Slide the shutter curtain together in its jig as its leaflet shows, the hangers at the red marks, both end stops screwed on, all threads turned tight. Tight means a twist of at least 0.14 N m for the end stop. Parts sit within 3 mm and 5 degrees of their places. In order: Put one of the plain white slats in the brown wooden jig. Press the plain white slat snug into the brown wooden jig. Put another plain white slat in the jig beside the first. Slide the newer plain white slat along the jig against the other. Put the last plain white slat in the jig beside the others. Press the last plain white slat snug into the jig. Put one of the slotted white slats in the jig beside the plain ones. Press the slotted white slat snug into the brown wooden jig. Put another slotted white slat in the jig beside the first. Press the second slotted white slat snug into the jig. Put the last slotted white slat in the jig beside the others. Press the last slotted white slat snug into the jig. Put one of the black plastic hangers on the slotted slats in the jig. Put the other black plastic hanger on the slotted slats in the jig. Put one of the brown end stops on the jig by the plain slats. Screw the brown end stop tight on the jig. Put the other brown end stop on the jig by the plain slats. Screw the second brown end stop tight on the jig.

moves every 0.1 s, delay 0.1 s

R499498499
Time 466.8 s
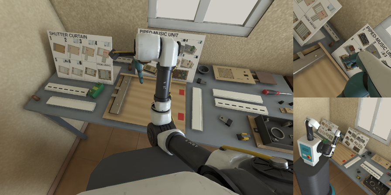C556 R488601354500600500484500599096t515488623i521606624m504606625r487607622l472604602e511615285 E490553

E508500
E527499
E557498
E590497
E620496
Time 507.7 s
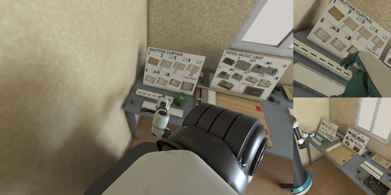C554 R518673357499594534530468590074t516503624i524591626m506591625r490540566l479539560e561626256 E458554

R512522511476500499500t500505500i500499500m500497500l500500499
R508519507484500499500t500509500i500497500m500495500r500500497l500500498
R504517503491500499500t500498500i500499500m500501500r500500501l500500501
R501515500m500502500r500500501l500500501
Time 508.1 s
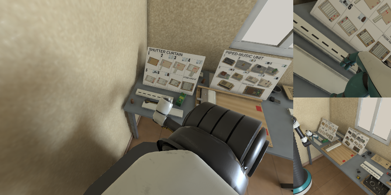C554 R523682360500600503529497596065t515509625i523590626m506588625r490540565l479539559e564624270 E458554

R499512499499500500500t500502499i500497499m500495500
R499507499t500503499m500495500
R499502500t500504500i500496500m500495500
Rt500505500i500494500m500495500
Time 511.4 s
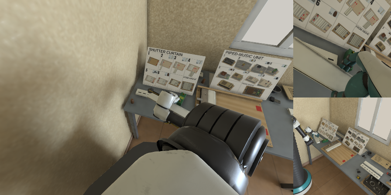C554 R531665355500600502558498581054t515513624i523581625m506582625r490543556l478542551e572619274 E458554

R506490494501510500500
R506490495500510500500
R506490495500510500500
R507490494501511500500
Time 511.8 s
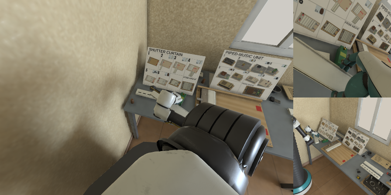C554 R534661353500600504570497572054t515513624i523581625m506582625r490543556l478542551e573618276 E458554

R507490493501511500500
R504493495500507500500
R501496498500503499500
hold
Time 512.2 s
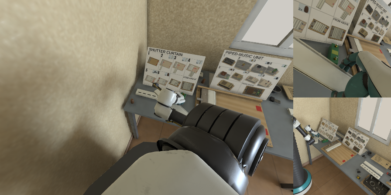C554 R537658350500600505579497562054t515513624i523581625m506582625r490543556l478542551e575616277 E458554

R498499500
B500500499
B497498491
B493494475
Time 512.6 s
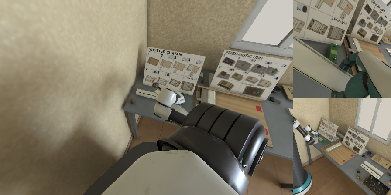C554 R537658350501600505579497561054t515513624i523581625m506582625r490543556l478542551e575616277 E458554

B487489457
B483486443
B480485435
B480484431
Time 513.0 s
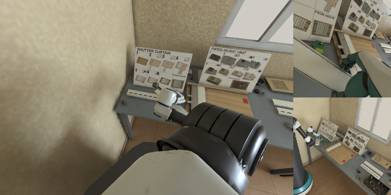C554 R538658350501600504579496561054t515513624i523581625m506582625r490543556l478542551e577616277 E458554

B481485434
B483487443
B487490458
B493494474
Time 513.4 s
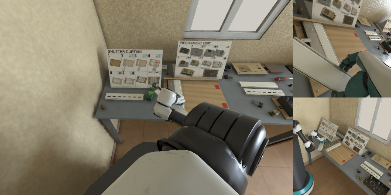C554 R537658350501600505579497561054t515513624i523581625m506582625r490543556l478542551e574616277 E458554

hold
hold
hold
R499499500
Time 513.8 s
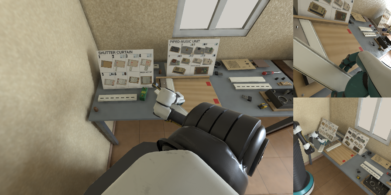C554 R536658351501600505579497561054t515513624i523581625m506582625r490543556l478542551e573617277 E458554

hold
hold
hold
hold
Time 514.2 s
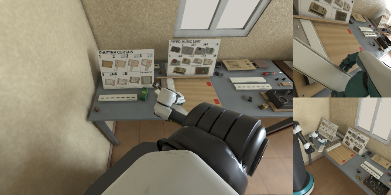C554 R537658350501600505579497561054t515513624i523581625m506582625r490543556l478542551e575616277 E458554

hold
R505502496500505500500
R513506493499510500500
R516507492499511500500
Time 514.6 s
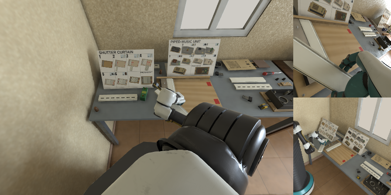C554 R538658350501600505580497560054t515513624i523581625m506582625r490543556l478542551e576616277 E458554

R515507492499511500500
R522513488499516500500
R530519484499522500500
R537526480499527500500
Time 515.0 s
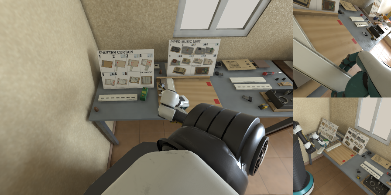C554 R548664345501600503592498540054t515513624i523581625m506582625r490543556l478542551e583608278 E458554

R538528480499527500500
R532525484498523500500
R521516489499515500500
R509508495499508500500
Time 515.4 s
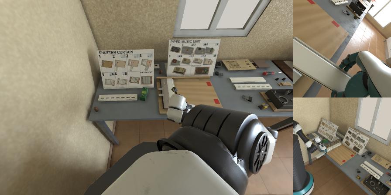C554 R561674338502600501600498510054t515513624i523581625m506582625r490543556l478542551e588603280 E458554

R502501498
hold
hold
R497501491
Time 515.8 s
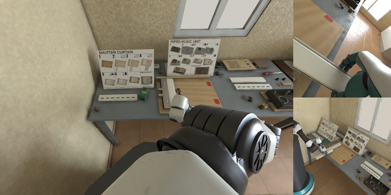C554 R564676337501600500600499502054t515513624i523581625m506582625r490543556l478542551e589601281 E458554

R496503480
R494505467499500499500
R492507460498500499500
R492510465498500499500
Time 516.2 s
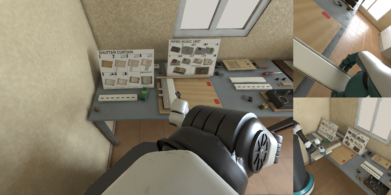C554 R562678327502600499600498503054t515513624i523581625m506582625r490543556l478542551e586607268 E458554

R494512478
R496513492
R497512500
R498508505
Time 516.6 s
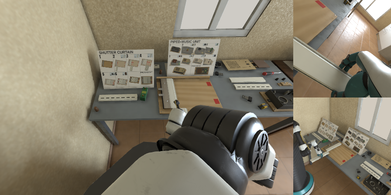C554 R561682320503600498600497503054t515513624i523581625m506582625r490543556l478542551e582611260 E458554

R498502508
R499499508
R499498508
hold
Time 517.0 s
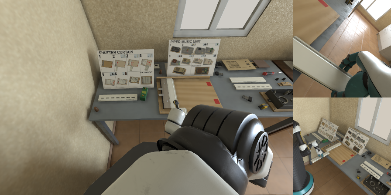C554 R561685322503600498600497503054t515513624i523581625m506582625r490543556l478542551e580613261 E458554

hold
hold
R498498507t501520497i500490499m499490499
R498498517t501526495i500487499m499487498
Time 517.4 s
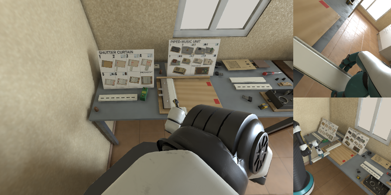C554 R561685323503600498600498503054t515513624i523581625m506582625r490543556l478542551e580613262 E458554

R498498528501500500500
R497498536t502526495
R497498539501500500500i499486498
R497498539m500486497
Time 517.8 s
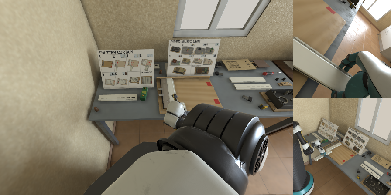C554 R560685336502600499600498503053t515513624i524581625m506582626r490543556l478542551e578614271 E458554

R497498538501500500500
R497497538
R498497531
R498498522501499500500
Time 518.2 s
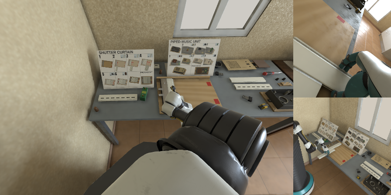C554 R560685351502600499600498502053t516513624i524581625m506581625r490543556l478542551e573616282 E458554

R498498511
R498498504501500500500t501520497i499490499m500490498
Rt500507500i500496500m500497500
Rt500499500i500501500m500501500
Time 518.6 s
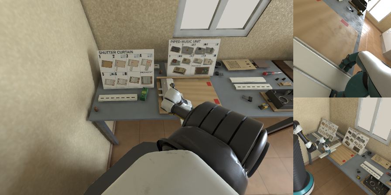C554 R559685355502600500600498503053t516513624i524581625m506581626r490543556l478542551e571617285 E458554

Rt500497500i500503500m500503500
Rt500495500i500505500m500504500
Rt499490500i500509500m500509500r500498504l501498502
Rt499493500i500506500m500506500r500499503l500499503
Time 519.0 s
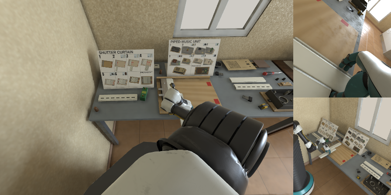C554 R559684355502600501600498503066t516506625i524588626m506588626r490543557l478541552e571617285 E458554

Ri499502500r500498506l501498505
R500498500r500500504
R499490499r500500502l500500502
R499482497501499499500r500500502l500500502
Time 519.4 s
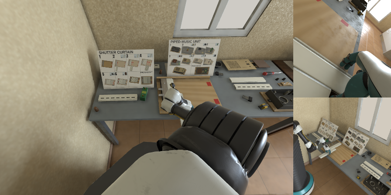C554 R560684355502600500600498503073t515503625i523591626m506591626r490541562l479539556e571617286 E458554

R501480489503494498500t500501500r500500502
R502484479506488496500r500500502
R504490466509481494500r500500502l500500502
R505493458511476491500
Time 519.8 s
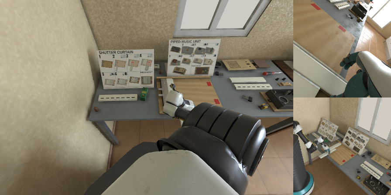C554 R560677350506600507599494514072t515503625i523590626m506591626r490541564l478539558e578612282 E458554

R505494453511474489500r500499501l501500501
R505494453511474488500r500499501
R505495454511475487500
R505496455510476485500
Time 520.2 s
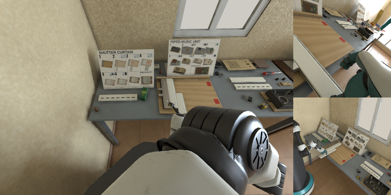C554 R563675333515596526586475545072t515503625i523590626m506591626r490540566l479539559e583609256 E458554

R504499461508479486500
R503503470506483489500
R501511483504490494500
R499517496501496498500
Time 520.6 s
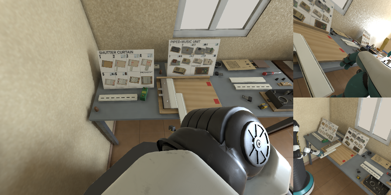C554 R566675319523589540565455562072t515503625i523590626m506591626r490540566l479539559e582602234 E458554

R498513509
R498505518500500500500
R498499525
R498498530
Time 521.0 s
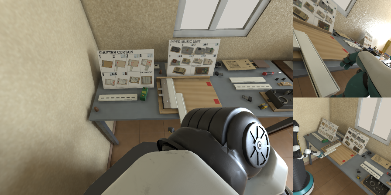C554 R566680324522588541564455562072t515503625i523590626m506591626r490540566l479539559e581605238 E458554

R497498536
R497499541
R497499544
R497498545
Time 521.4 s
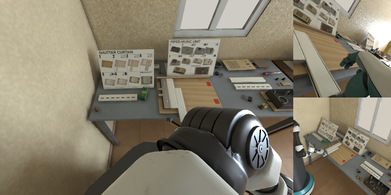C554 R565680341522588541564455562072t515503625i523590626m506591626r490540566l479539559e582610251 E458554

R497498544
R497498543
R496498537
R496498530
